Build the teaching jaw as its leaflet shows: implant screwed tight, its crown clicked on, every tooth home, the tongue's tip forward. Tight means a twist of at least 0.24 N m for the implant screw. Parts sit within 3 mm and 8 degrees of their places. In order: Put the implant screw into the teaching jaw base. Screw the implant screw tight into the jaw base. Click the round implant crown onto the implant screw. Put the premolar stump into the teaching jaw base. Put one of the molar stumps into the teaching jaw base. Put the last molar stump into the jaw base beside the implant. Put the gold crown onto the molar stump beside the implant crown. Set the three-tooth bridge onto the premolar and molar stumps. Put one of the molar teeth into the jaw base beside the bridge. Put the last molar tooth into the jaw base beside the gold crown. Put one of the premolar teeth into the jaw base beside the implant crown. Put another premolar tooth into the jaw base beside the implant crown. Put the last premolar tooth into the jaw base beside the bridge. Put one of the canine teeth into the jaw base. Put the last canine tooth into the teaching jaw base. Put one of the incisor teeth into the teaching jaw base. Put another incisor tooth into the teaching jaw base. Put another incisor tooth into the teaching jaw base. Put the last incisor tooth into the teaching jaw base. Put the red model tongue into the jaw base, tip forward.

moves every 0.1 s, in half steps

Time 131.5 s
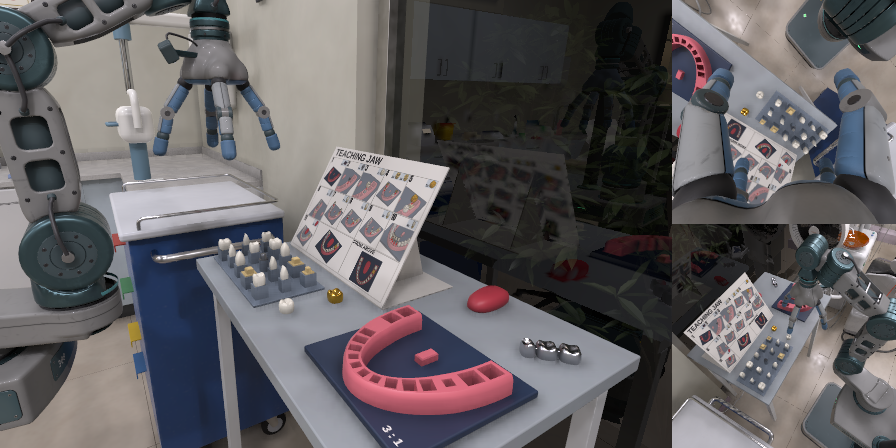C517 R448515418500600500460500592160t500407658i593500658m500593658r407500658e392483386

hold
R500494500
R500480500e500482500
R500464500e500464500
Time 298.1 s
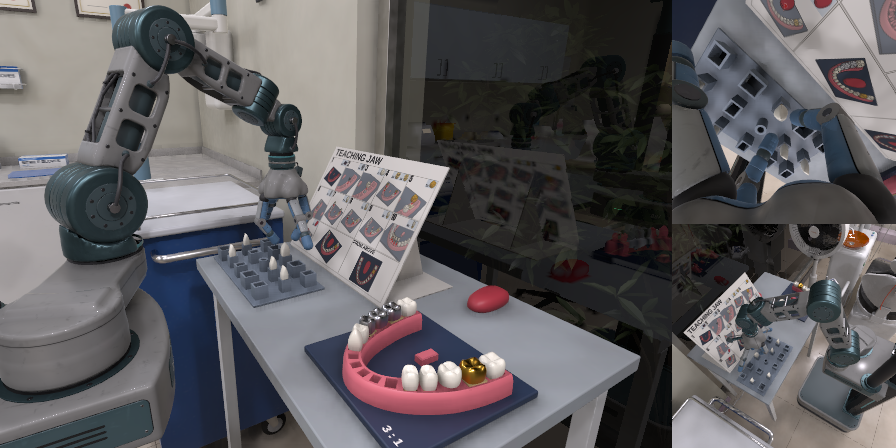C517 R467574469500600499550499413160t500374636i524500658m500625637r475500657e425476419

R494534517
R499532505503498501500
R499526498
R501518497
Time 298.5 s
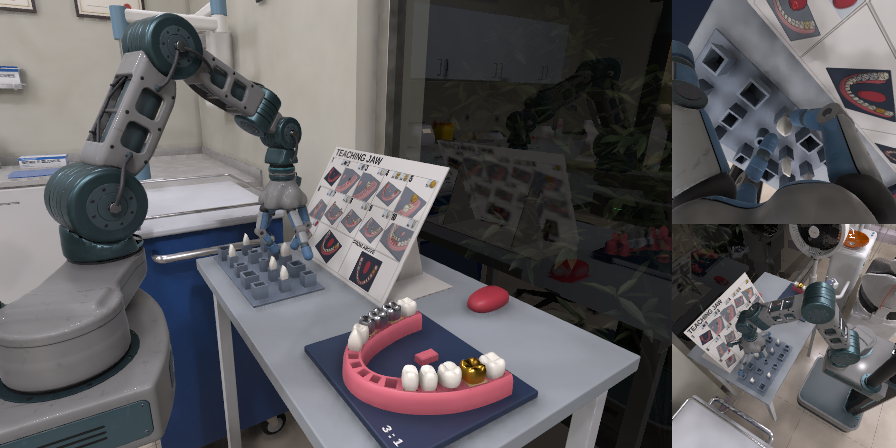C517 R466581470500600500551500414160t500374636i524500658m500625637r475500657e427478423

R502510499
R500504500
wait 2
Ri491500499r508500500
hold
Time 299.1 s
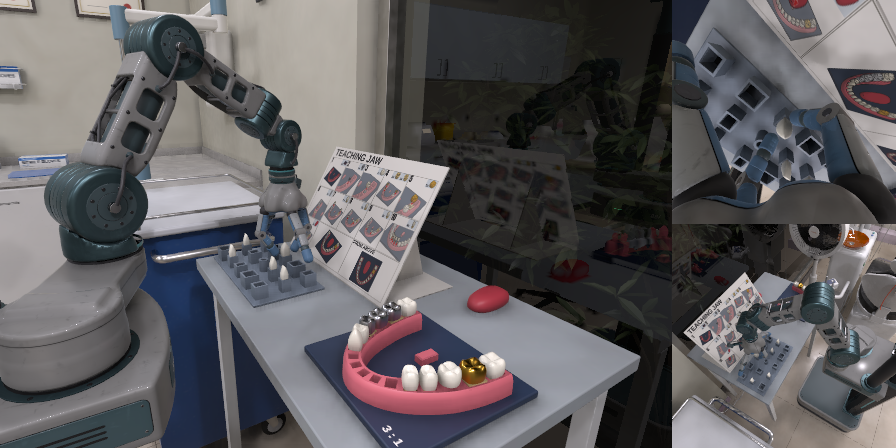C517 R466582470500600500551500414160t500374636i523500658m500625637r477500658e427478423

Ri491500499r509500499
Ri490500497r511500497
Ri489500497r512500496
Ri488500496
hold
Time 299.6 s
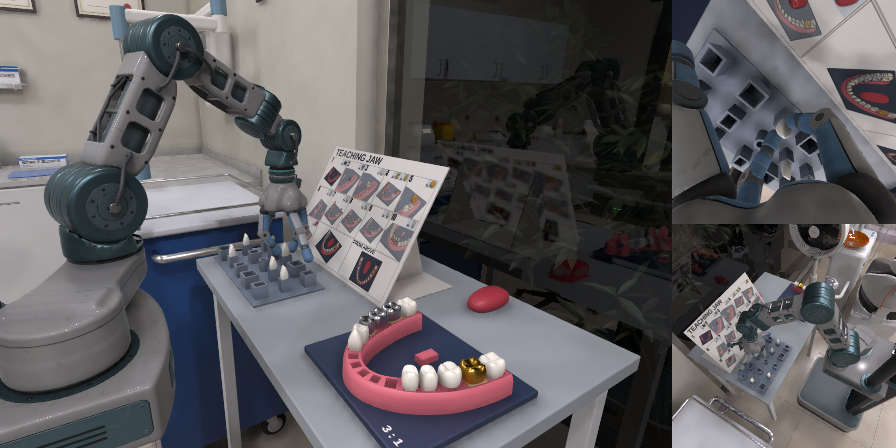C517 R466581470500600500551500414160t500374636i516500659m500625637r482500659e427478423

hold
Rr512500495
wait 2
R500486500
R500468500
R499448498
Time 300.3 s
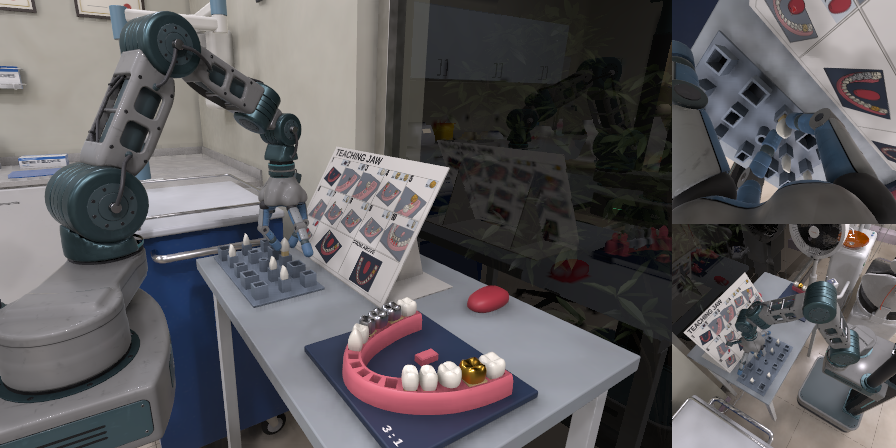C517 R466577470500600500551500414160t500374636i517500659m500625637r483500659e426478422

R501440495
R510444481500496500500
R518454459498492501500
R530470432498488501500
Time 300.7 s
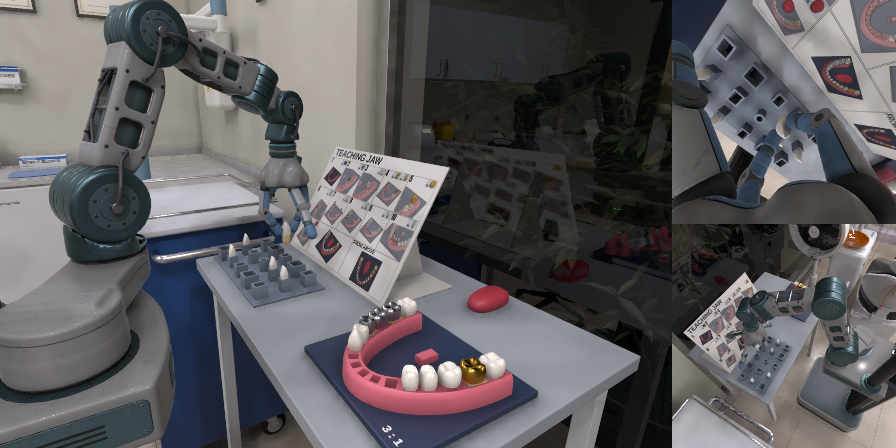C517 R469566465500600500554500416160t500374636i517500659m500625637r483500659e424474416

R539484408500482500500
R545494391500480500500
R549498384498478501500
R549500381498478501500e499492466
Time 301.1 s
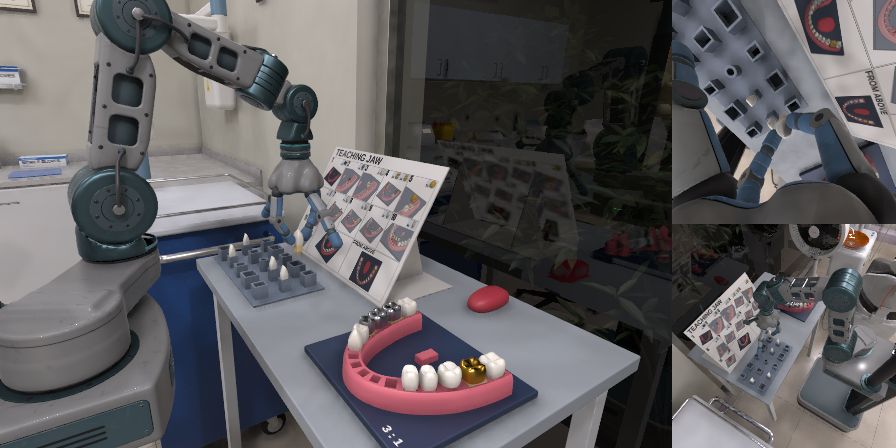C517 R478565442500600501567501425160t500374636i517500659m500625637r483500659e423471406

R551498380497478499500
R548496380497478499500
R551498380498478501500
R551500380498478501500
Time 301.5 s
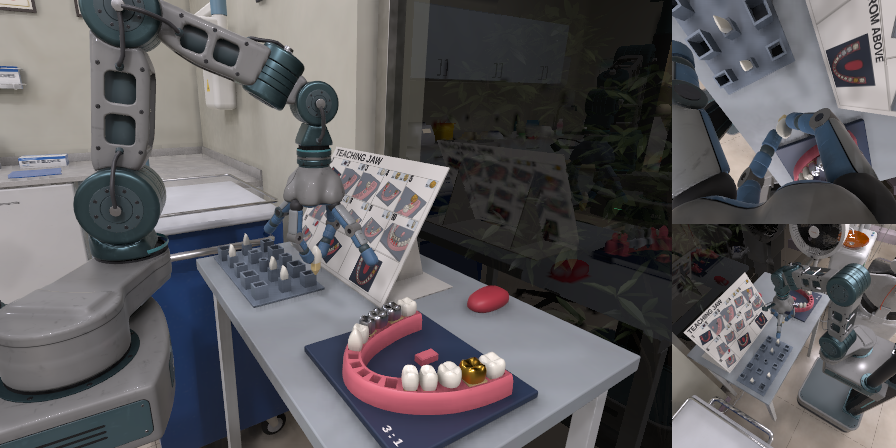C517 R487564420500600501577501436160t500374636i517500659m500625637r483500659e424469400

R550500379497478499500
R550498379499478498500
R551498380500478500500
R551498380498478501500
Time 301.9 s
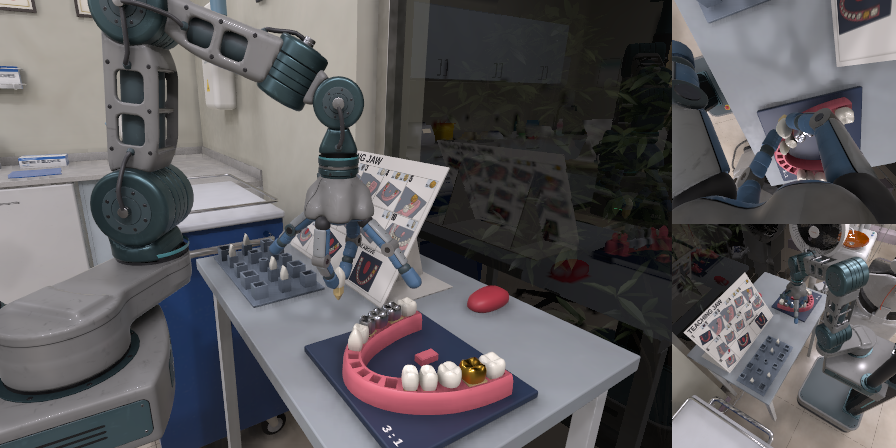C517 R499564391500600501587501451160t500374636i517500659m500625637r483500659e432469395

R549498381497478499500
R549498381497478499500
R548498382498478501500
R543498394500480500500
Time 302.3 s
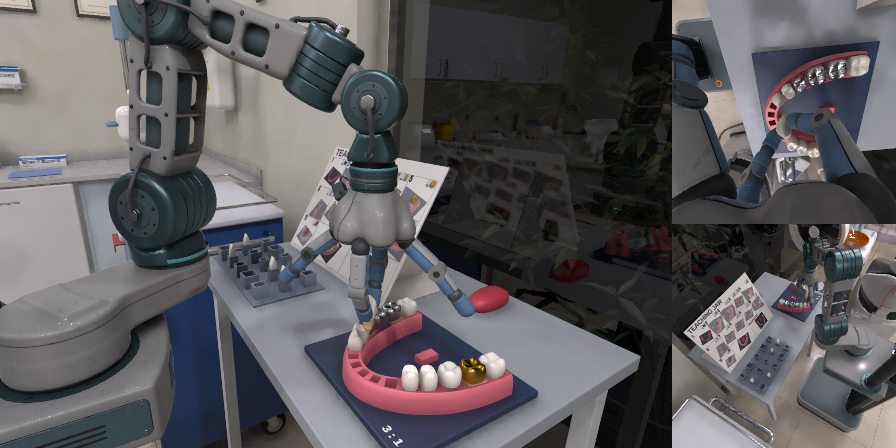C517 R509564366499600501594501466160t500374636i517500659m500625637r483500659e445470388

R537500412499484498500
R526500437499488498500
R518498459497492499500
R510498481
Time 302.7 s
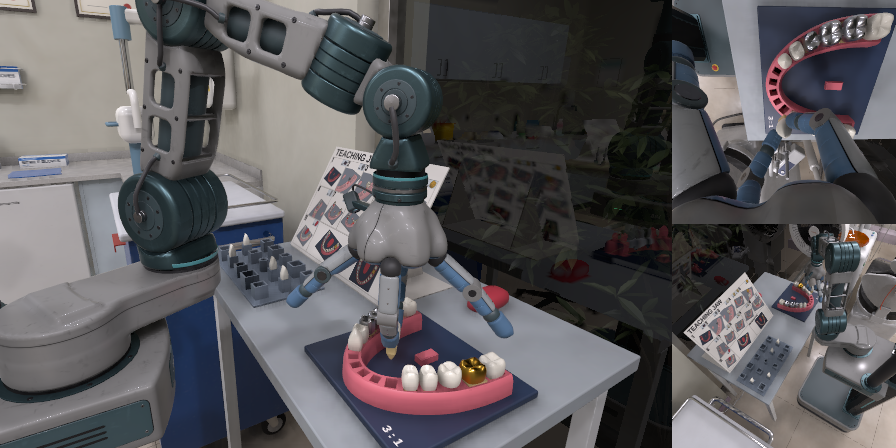C517 R514563354500600500597500474160t500374636i517500659m500625637r483500659e453471382

hold
hold
hold
R500518500
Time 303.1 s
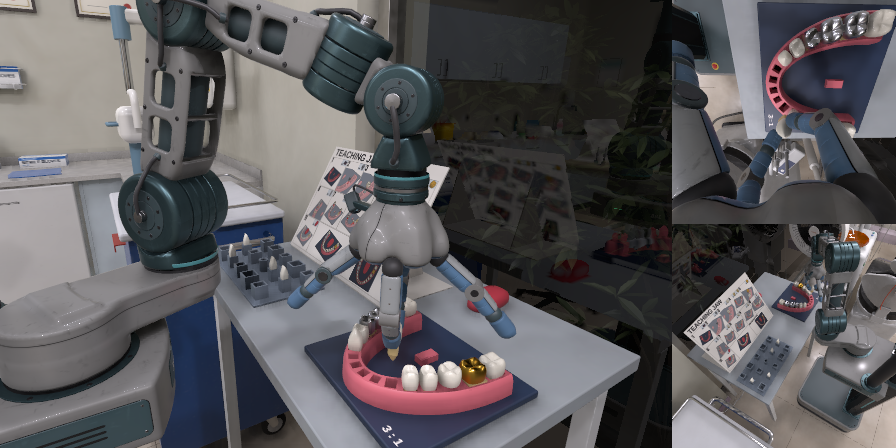C517 R514564354500600500597500474160t500374636i517500659m500625637r483500659e453471382

R500534500
R500546500
R498550501
R500548500e518512494
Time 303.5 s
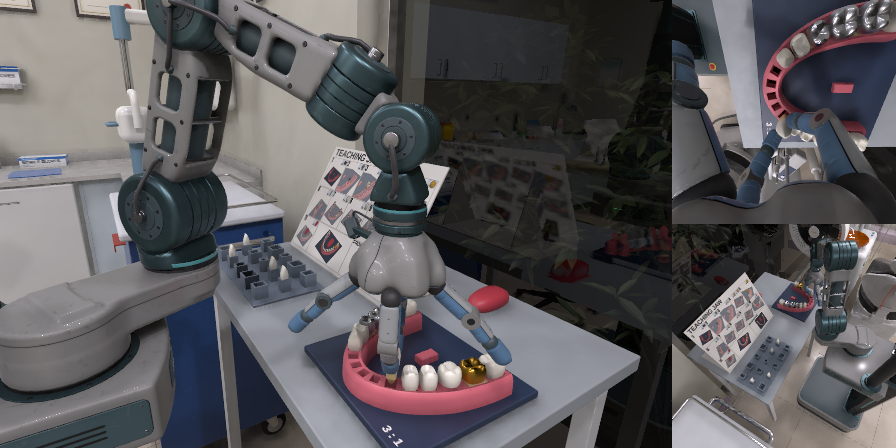C517 R514574354500600500596500474160t500374636i517500659m500625637r483500659e457472380

R500540500e516512495
R500530500e513508495
R500520500e508506498
R500510500
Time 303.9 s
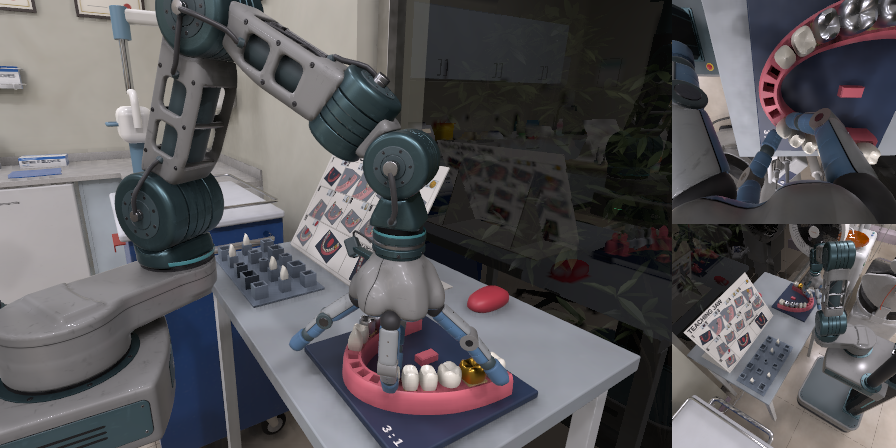C517 R514579354500600500596500474160t500374636i516500659m500625637r483500659e460474379

hold
R500504500
hold
hold
Ri507500500r492500500
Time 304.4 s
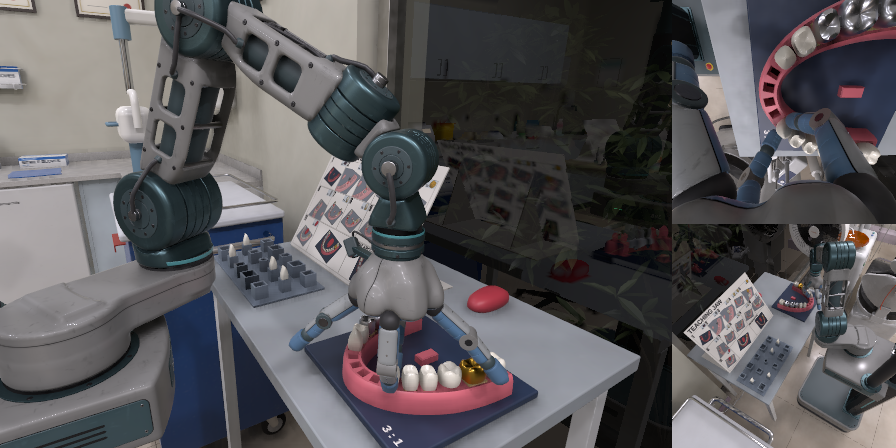C517 R514579354500600500596500474160t500374636i516500659m500625637r483500659e459474379

Rr493500500
Ri507500500r493500500
Ri507500500r496500500
Ri503500499r499500499
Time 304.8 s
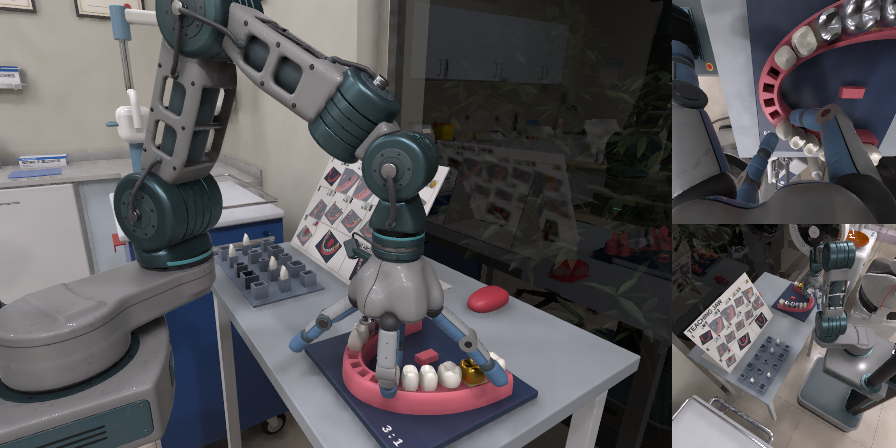C517 R514580354500600500596500474160t500374636i525500659m500625637r475500659e460474379

Ri501500499
Ri499500499
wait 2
R500476500
R499454503
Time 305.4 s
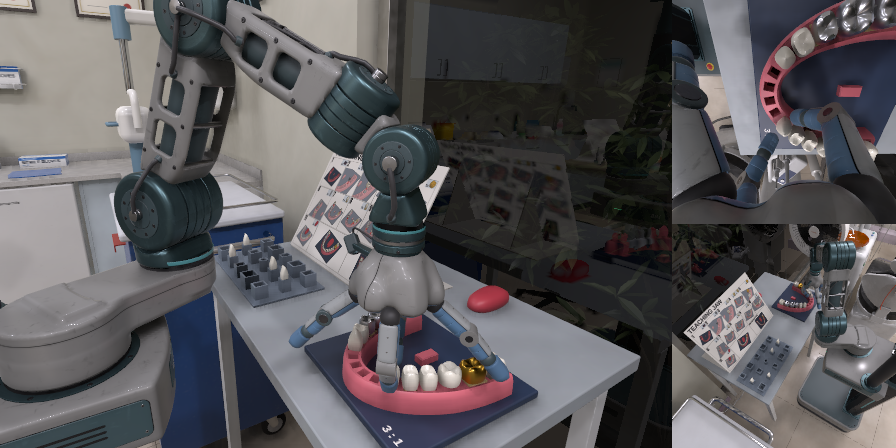C517 R514576354500600500596500474160t500374636i524500657m500625637r476500658e459474380

R489450518500506500500
R480460537500512500500
R467476563500518500500
R456492583501524502500
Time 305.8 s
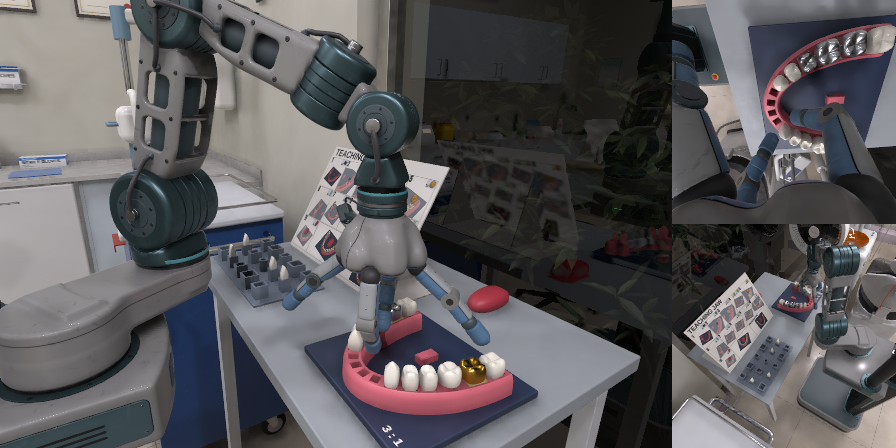C517 R509569364501600499593499464160t500374636i524500657m500625637r476500658e450471385

R447502600501530502500
R444504606500532500500
R441504610502532499500
R440504608503532501500
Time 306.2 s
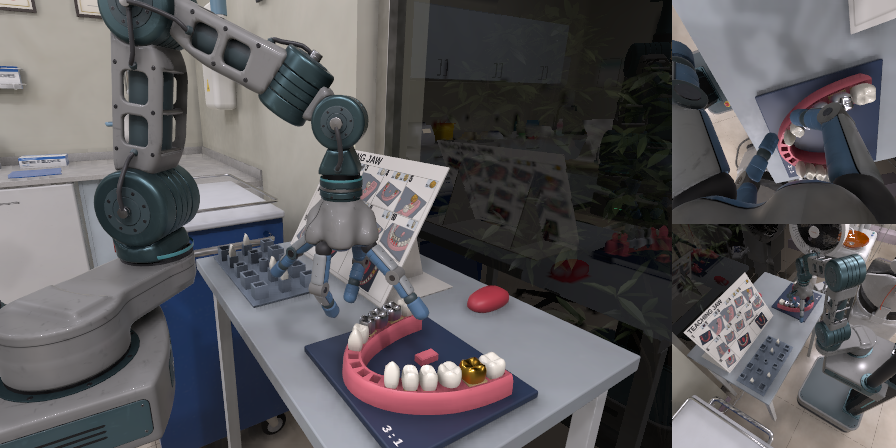C517 R497570386501600500582499443160t500374636i524500657m500625637r476500658e436469393

R442504607501532502500
R443506609501532502500
R441506610502532499500
R440506608502532499500
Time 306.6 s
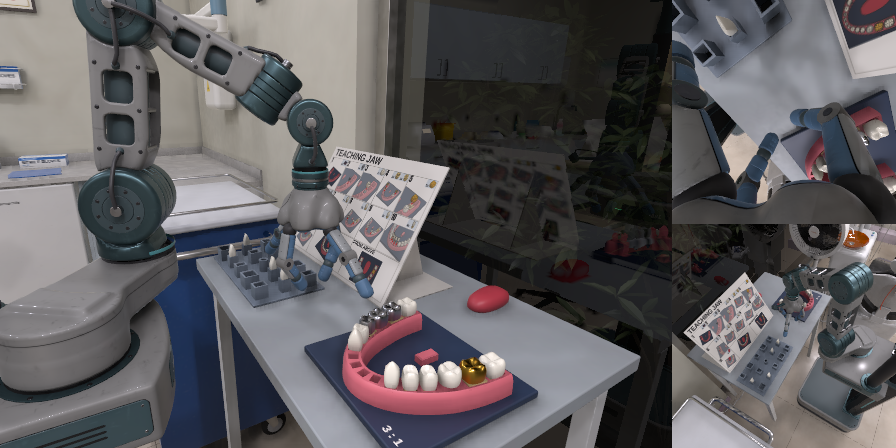C517 R485571409501600499566499425160t500374636i524500657m500625637r476500658e425469398

R440504608501532502500
R444504606501530502500
R451506595503528501500
R456508581503524501500
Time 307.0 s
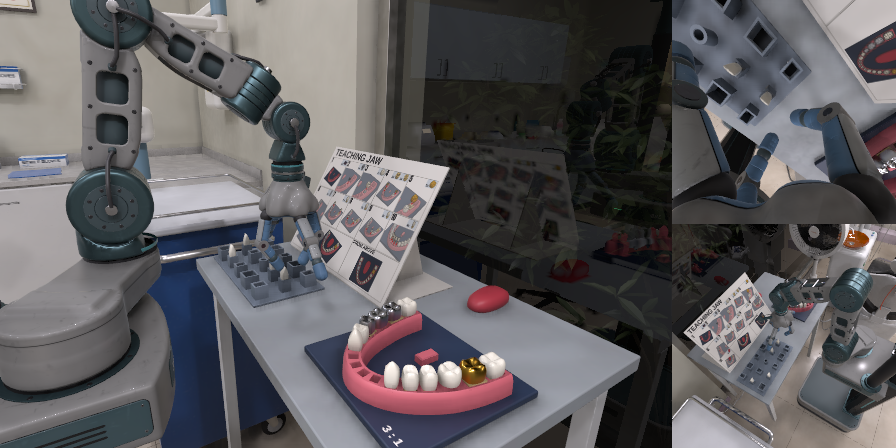C517 R474572430500600499549499413160t500374636i524500657m500625637r476500658e419469401

R469518557503518501500
R483528538502510499500
R492534518
R499532505500502500500
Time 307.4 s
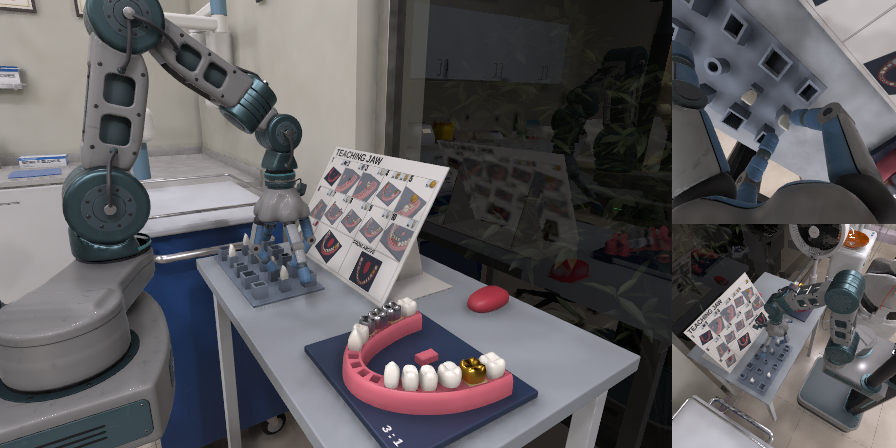C517 R470578438500600500543499410160t500374636i524500657m500625637r476500658e421470405

R500526500
R499520498
R500510500
hold
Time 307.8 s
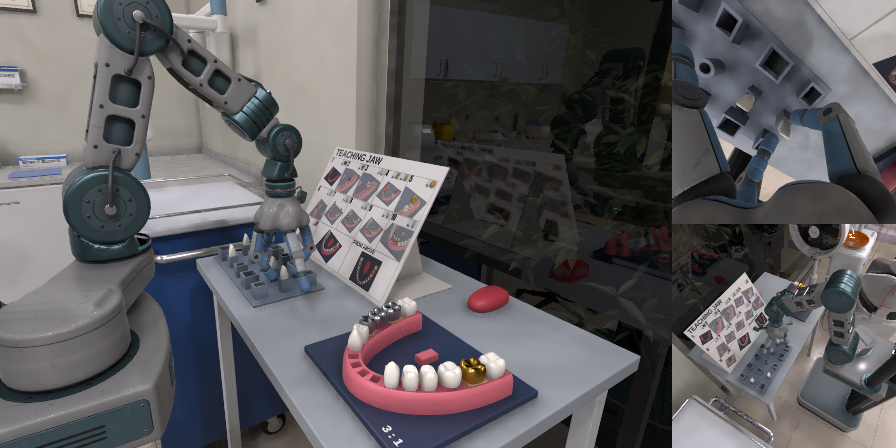C517 R470582438500600499542499409160t500374636i524500657m500625637r476500658e423471407

R502500499
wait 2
Ri493500501r507500501
hold
Ri493500500r507500500
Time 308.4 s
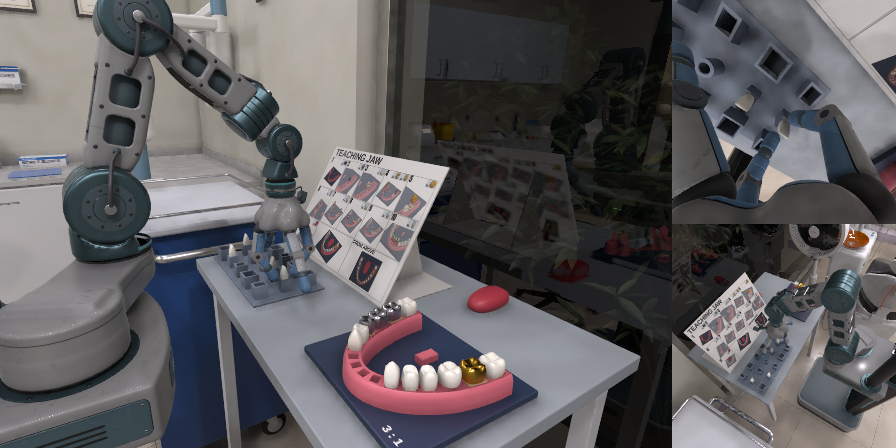C517 R470582437500600500542500409160t500374636i520500658m500625637r480500659e423471407

Ri491500499r510500498
Ri490500498r511500497
Ri489500497r511500496
Ri488500495r513500495
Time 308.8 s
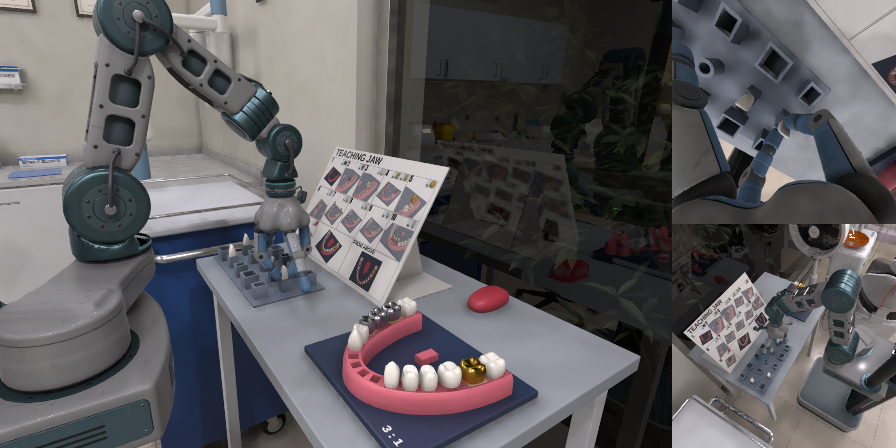C517 R470582437500600500542500409160t500374636i515500659m500625637r486500659e423471407

Ri487500494
Rr513500494
hold
hold
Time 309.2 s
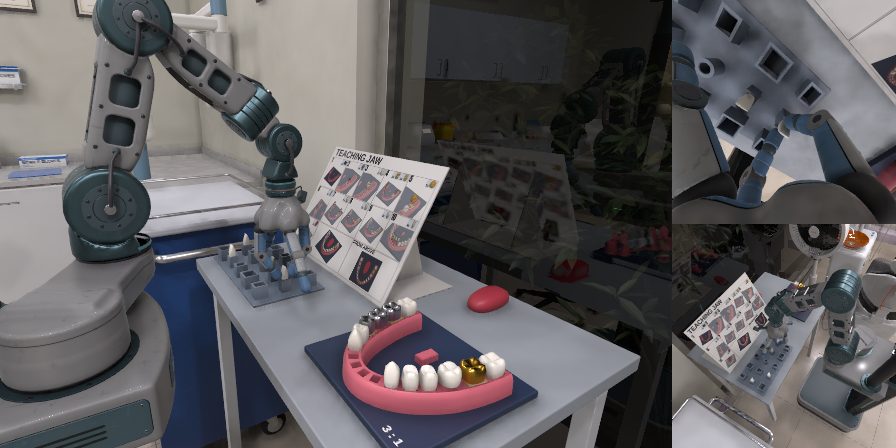C517 R470582437500600500542500409160t500374636i514500659m500625637r486500659e423471407

R500486500
R500468500
R500448500
R502438496
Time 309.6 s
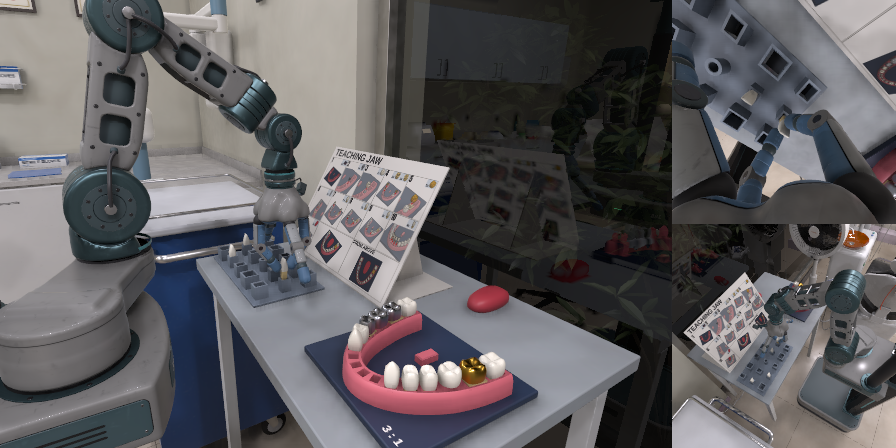C517 R470576438500600500542500409160t500374636i514500659m500625637r486500659e420470405

R511444480500496500500
R522456457501492502500
R535472429501488502500
R546484404500484500500
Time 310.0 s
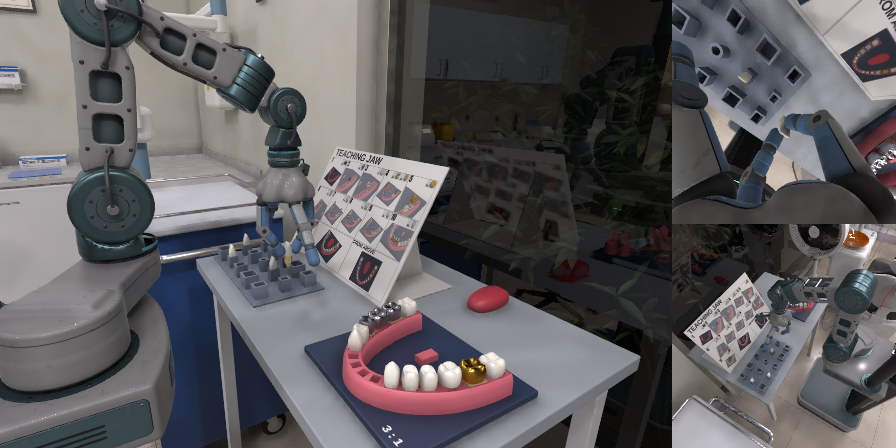C517 R474566429500600501547500412160t500374636i514500659m500625637r486500659e416469399

R555494387498480501500
R560496380498478501500
R561498377498478501500
R560498375497478499500
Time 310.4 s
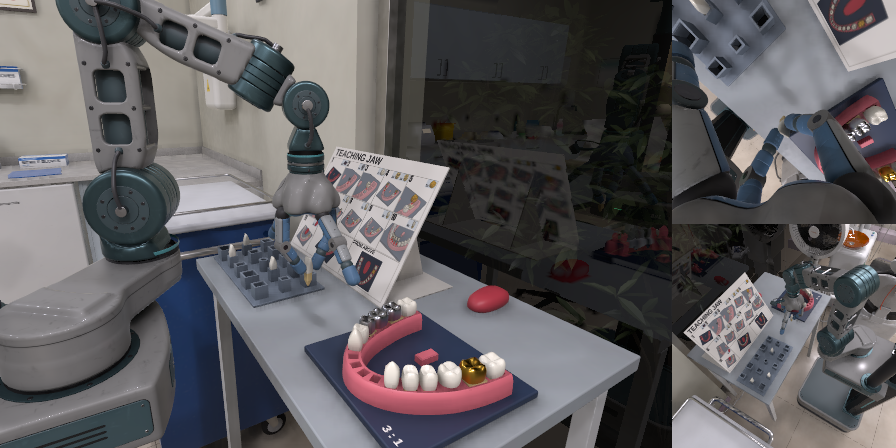C517 R486565405500600501560501420160t500374636i514500659m500625637r486500659e421469396

R560498375497478499500
R561498374500478500500
R561498374500480500500e573504479
R561498377497480499500
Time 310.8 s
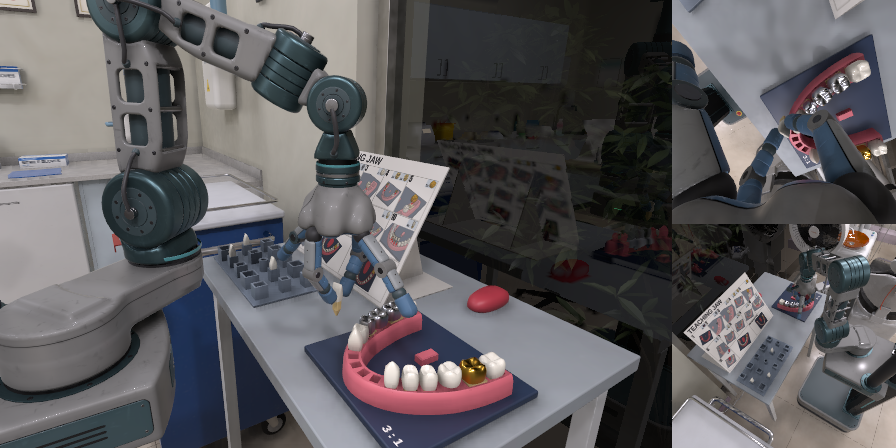C517 R499564378500600501572501431160t500374636i514500659m500625637r486500659e435469392

R551498392497480499500
R546498408497484499500
R534500434499488498500
R520500458499492498500
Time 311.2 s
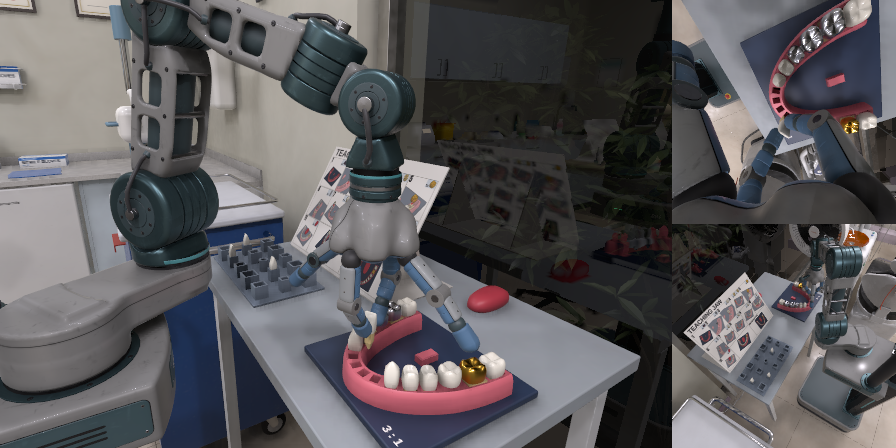C517 R508564358500600501580501440160t500374636i514500659m500625637r486500659e448470385

R510498481
hold
R500500500
hold
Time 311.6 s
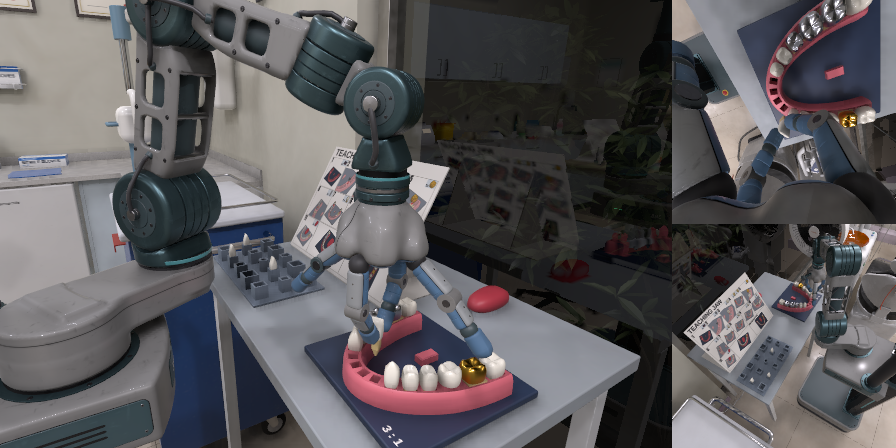C517 R509564356500600500581500442160t500374636i514500659m500625637r486500659e449470384

hold
R500516500
R501534502
R501546502
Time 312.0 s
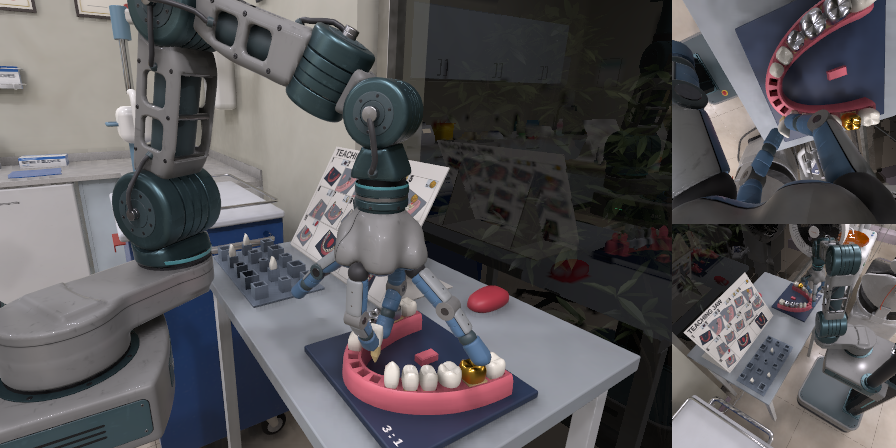C517 R509567356500600500581500441160t500374636i514500659m500625637r486500659e451471383

R500550500
R498546501
R500540500
R500530500
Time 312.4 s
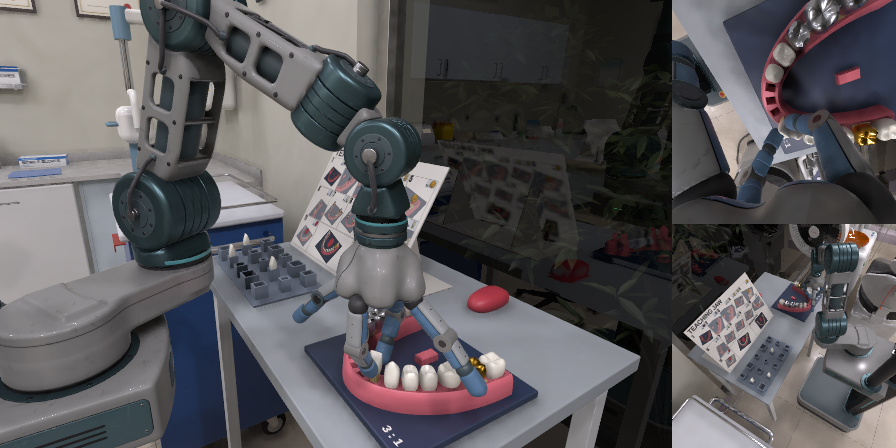C517 R510577356500600500581500441160t500374636i514500659m500625637r486500659e455472381

R499522498
R500510500
R500504500
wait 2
Ri507500500r493500500
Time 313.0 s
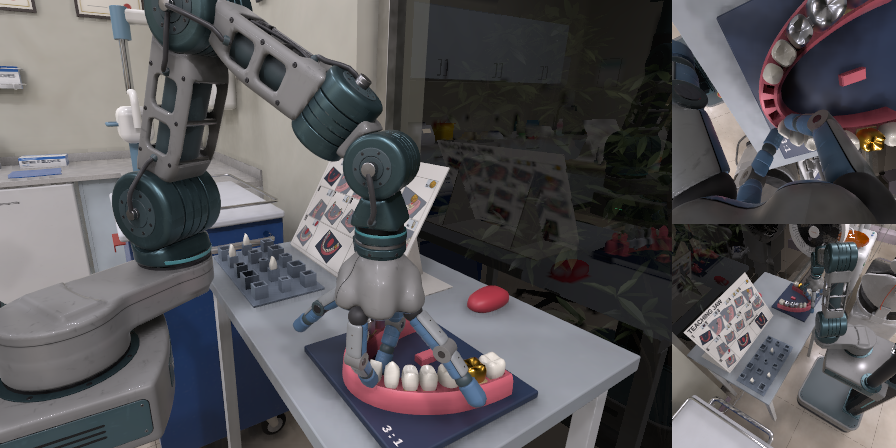C517 R509580356500600500581500442160t500374636i514500659m500625637r486500659e456473381

hold
Ri507500500r493500500
Ri507500500r493500500
Ri503500500r497500500
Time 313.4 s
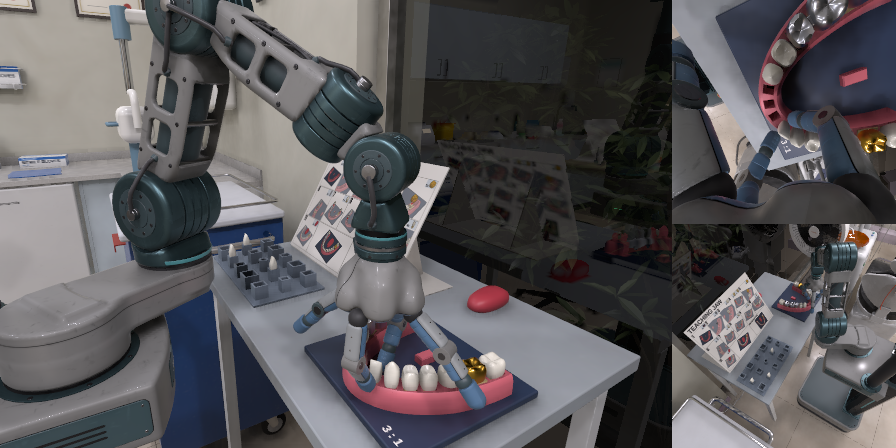C517 R509580356500600500581500441160t500374636i521500658m500625637r479500659e456473381

Ri501500499r499500499
Rr501500499
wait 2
R500476500
R498454504
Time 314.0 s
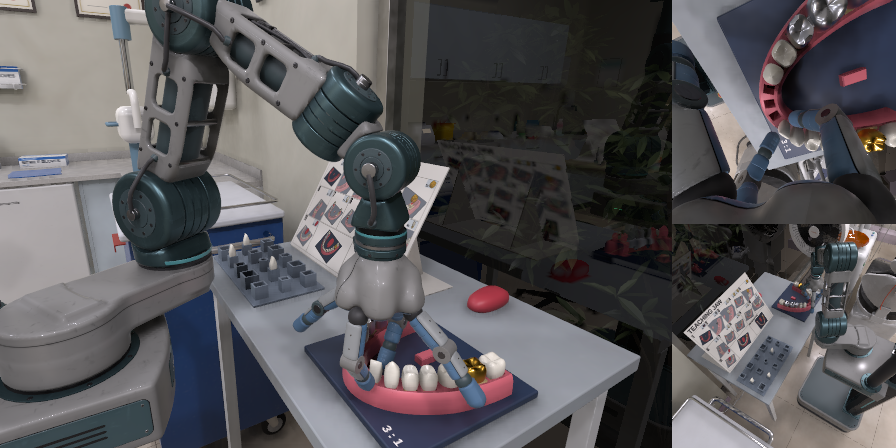C517 R510578356500600500581500441160t500374636i522500657m500625637r478500658e455473381

R491450517500502500500
R482460533500506500500
R472476555500508500500
R462490575501510502500
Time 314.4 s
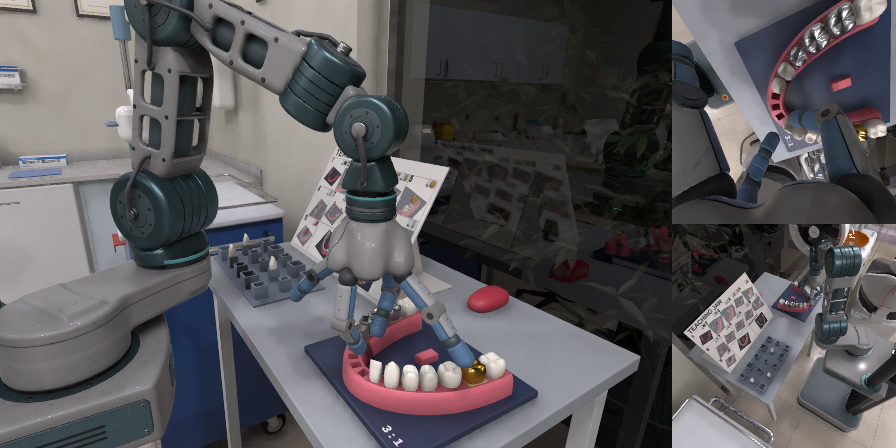C517 R506570363501600500579499439160t500374636i522500657m500625637r478500658e447470386

R456498588501514502500
R453502594500516500500
R451504595500514500500
R451504595501514502500
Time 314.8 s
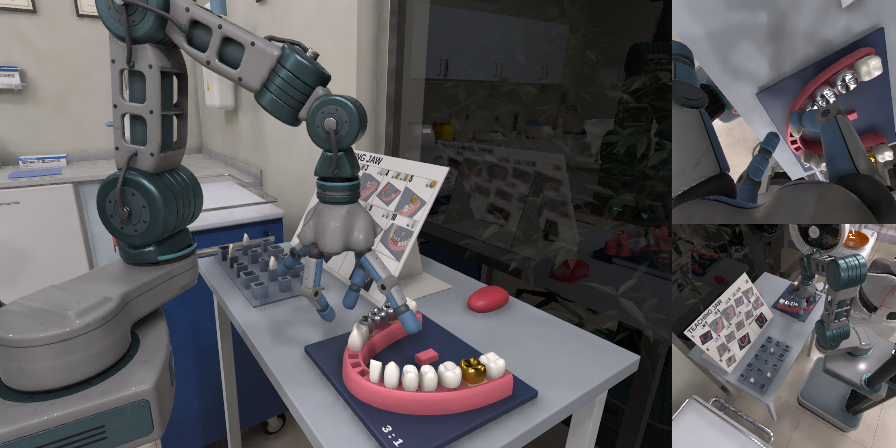C517 R496570382501600500572499431160t500374636i522500657m500625637r478500658e434469393

R452504597501514502500
R452504597500514500500
R452502597500514500500
R452502597503514501500
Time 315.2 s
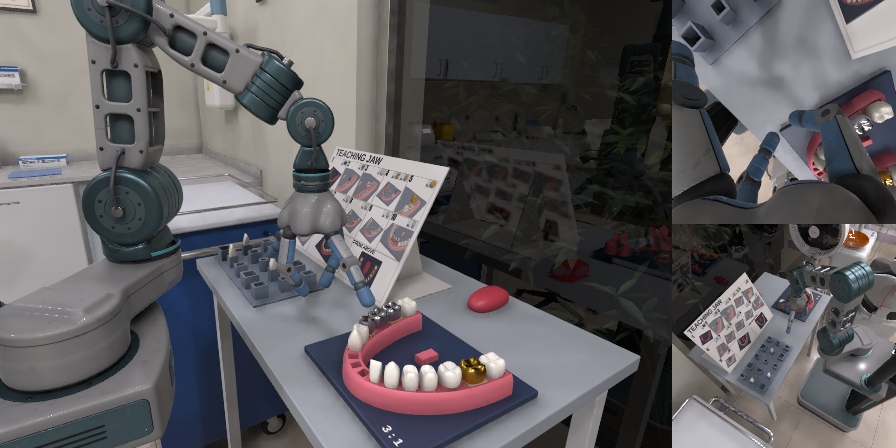C517 R486571402501600499564499423160t500374636i522500657m500625637r478500658e424469397

R451504595503514501500
R449504596501514502500
R450504598500514500500
R452504597502514499500
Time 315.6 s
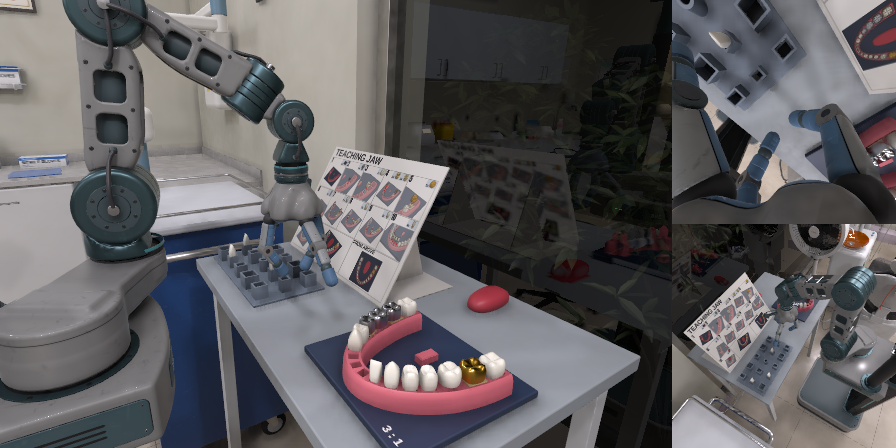C517 R476572423500600499555499417160t500374636i522500657m500625637r478500658e419469400

R452502597503514501500
R453502594503514501500e488508528
R458504584503514501500
R462508570502512499500
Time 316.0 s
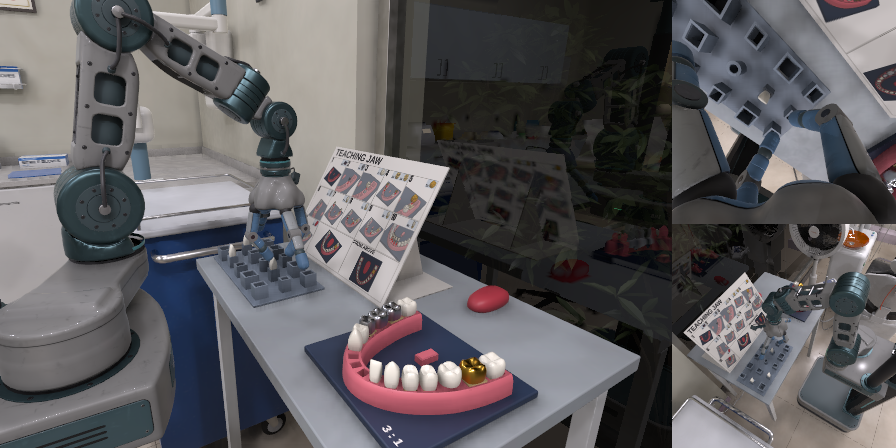C517 R466572442500600500546500411160t500374636i522500657m500625637r478500658e417470405

R476518551502508499500
R485528534
R491532517501502502500
R498532504
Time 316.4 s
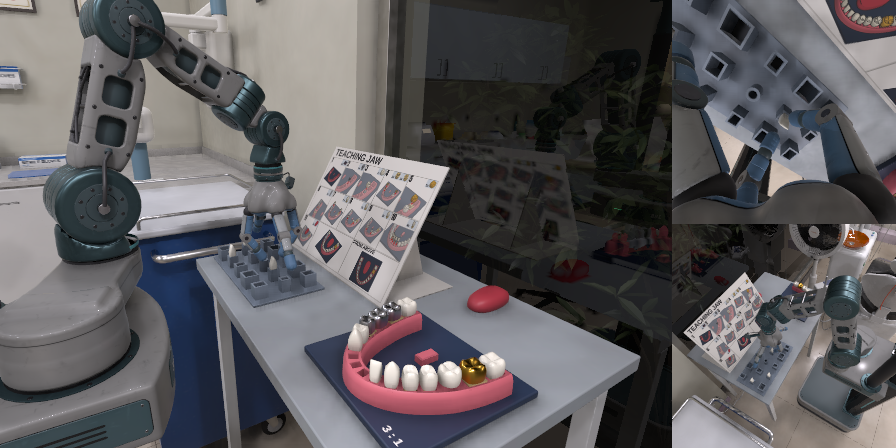C517 R462577451500600500542500409160t500374636i522500657m500625637r478500658e418472410

R502528499
R502520499
hold
hold
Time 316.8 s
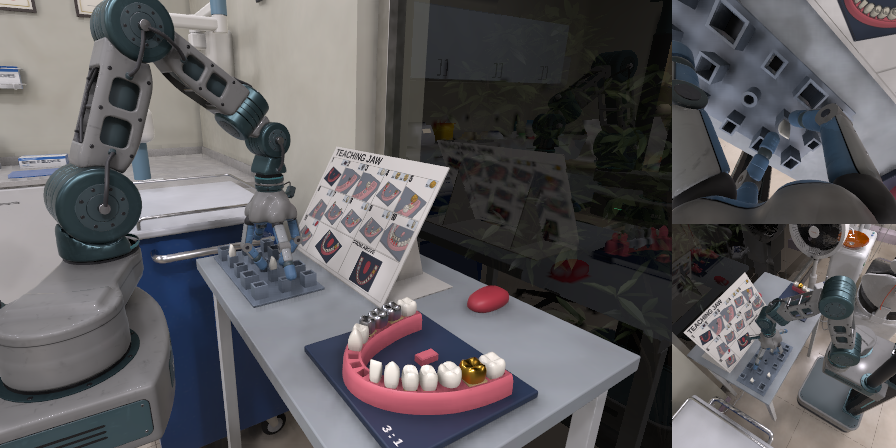C517 R462582451500600500542500409160t500374636i522500657m500625637r478500658e420473412

hold
hold
Ri493500500r507500500
hold
Ri493500500r508500499
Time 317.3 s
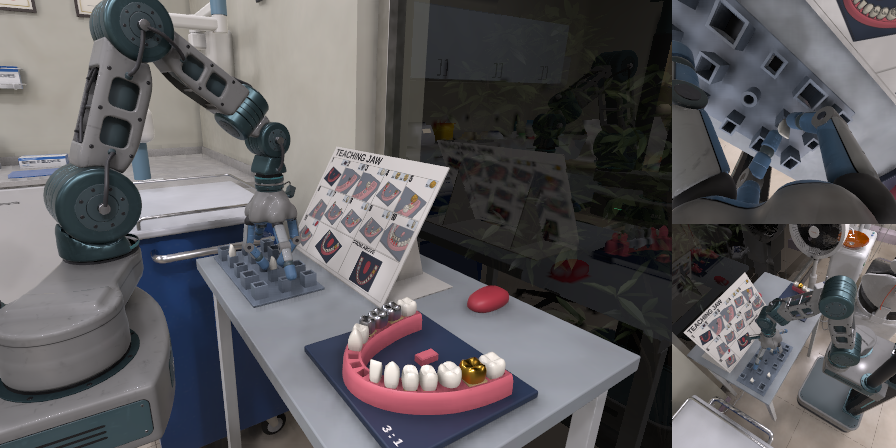C517 R462582451500600500542500409160t500374636i517500658m500625637r483500658e420473412

Ri491500498r510500498
Ri490500497r511500497
Ri490500497r511500497
R500502500i489500497r513500495
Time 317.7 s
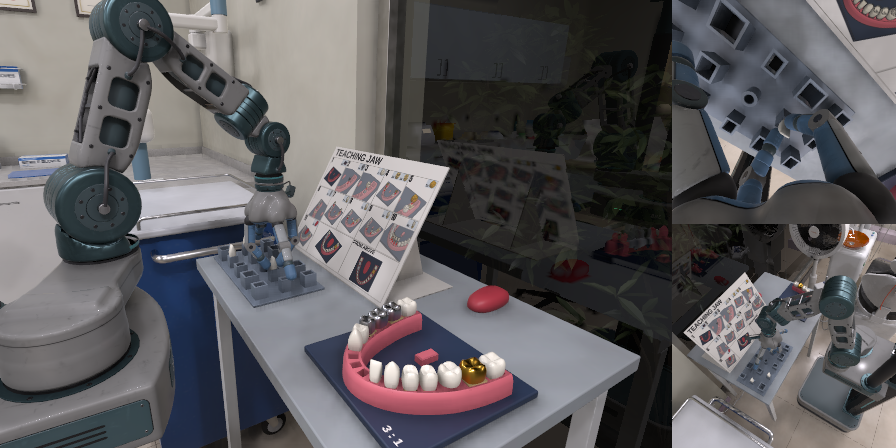C517 R462582450500600500542500409160t500374636i514500659m500625637r486500659e420473412

Ri489500496
hold
Ri489500495
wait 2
R500488500
R500470500
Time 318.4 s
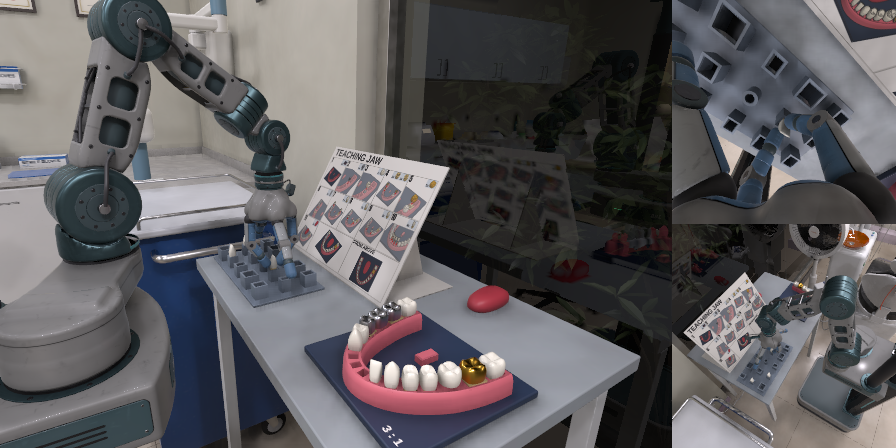C517 R462580451500600500542500409160t500374636i514500659m500625637r486500659e420472411

R499450498
R501438495
R510444481500498500500
R521456460
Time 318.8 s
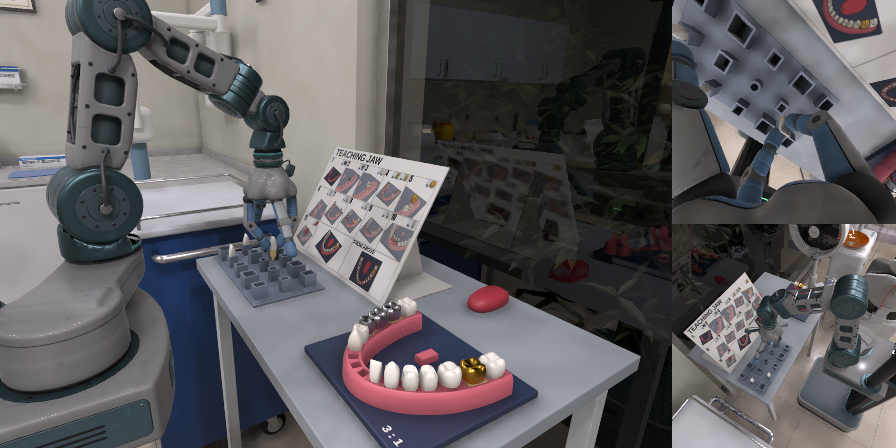C517 R463568448500600501543500410160t500374636i515500659m500625637r487500659e415470406

R534472432500496500500
R545484407498494501500
R553494391498494501500
R555498383498494501500
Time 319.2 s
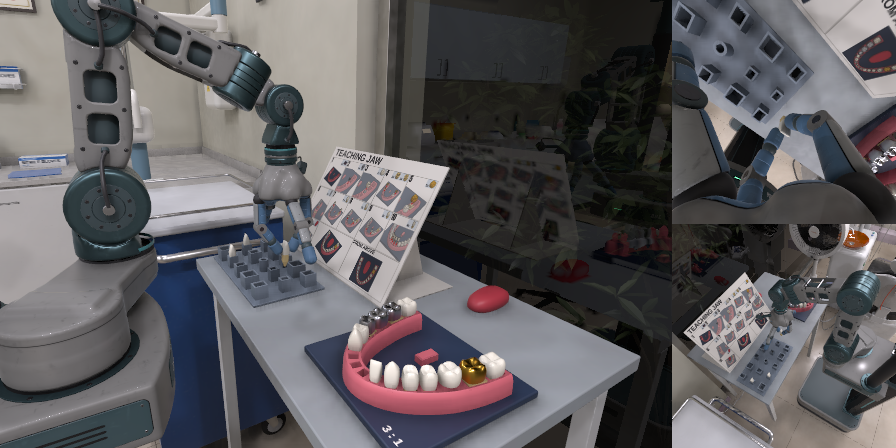C517 R473565428500600501547501412160t500374636i515500659m500625637r487500659e414469400

R557498379498494501500
R557496379497494499500
R558498381497494499500
R558498381500494500500
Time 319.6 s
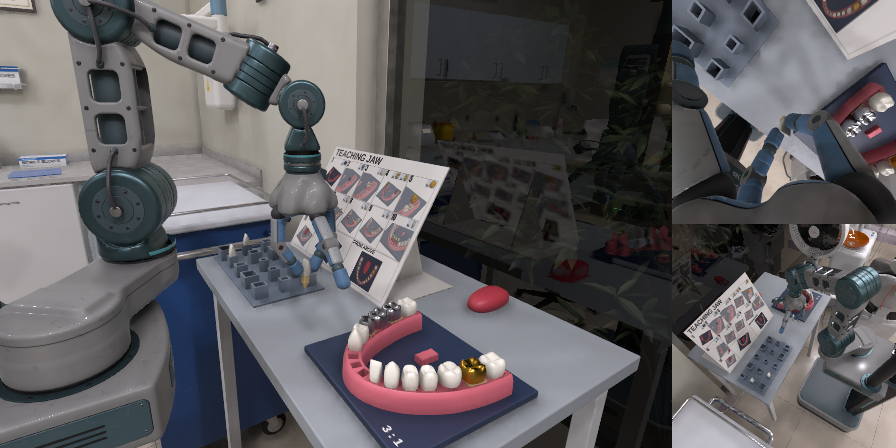C517 R483565406500600500551500414160t500374636i515500659m500625637r487500659e419469397

R557498379500496500500
R557498379497494499500
R558498381497494499500
R557498384497494499500
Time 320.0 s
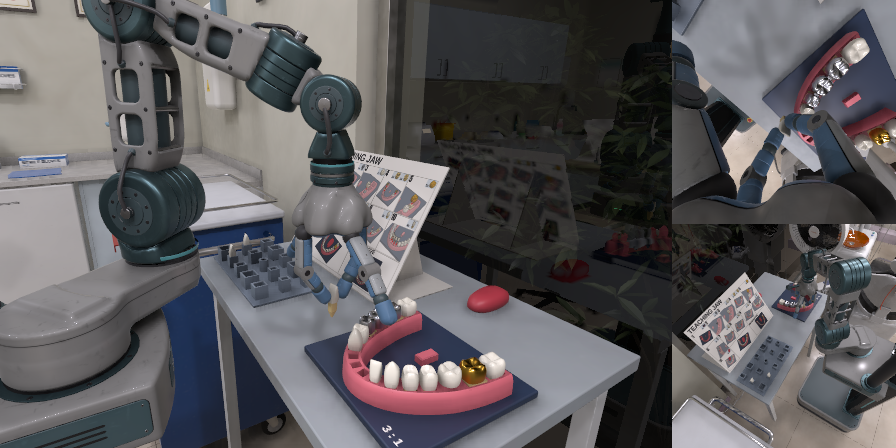C517 R497564377500600501555501416160t500374636i515500659m500625637r487500659e431469393

R552498394498496501500
R541498411500496500500
R530498436
R520500458499498498500
